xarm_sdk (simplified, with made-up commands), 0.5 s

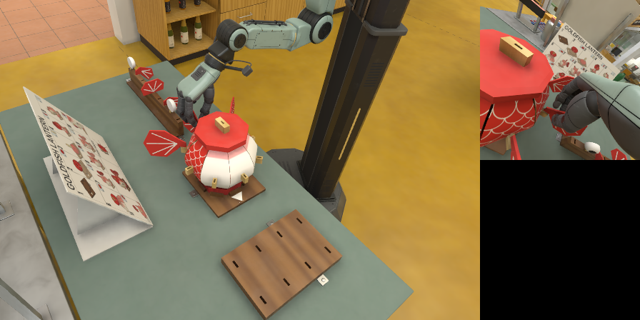R 483 252 919, 4 4 -100, 87 48 5, 13, tips 19 40 149, 31 72 150, 8 72 150, -13 48 76. Base. Camera 488 1043 1584, -13 -67 -73, -99 12 6
arm.set_servo_cartesian([482.7, 252.1, 919.0, 177.0, -0.7, 119.0])
arm.set_gripper_position(98)
arm.move_thumb(19.5, 39.9, 148.8)
arm.move_index(31.1, 72.4, 149.8)
arm.move_middle(8.3, 72.3, 149.9)
arm.move_ring(-13.3, 48.3, 76.2)
base.move(0.0, 0.0, 0.0)

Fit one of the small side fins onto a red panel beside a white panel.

arm.set_servo_cartesian([491.1, 227.3, 976.2, 176.2, -1.3, 106.2])
arm.set_gripper_position(99)
arm.move_thumb(19.7, 39.9, 148.9)
arm.move_index(31.1, 72.9, 149.8)
arm.move_middle(8.3, 72.7, 149.8)
arm.move_ring(-13.7, 48.2, 78.9)
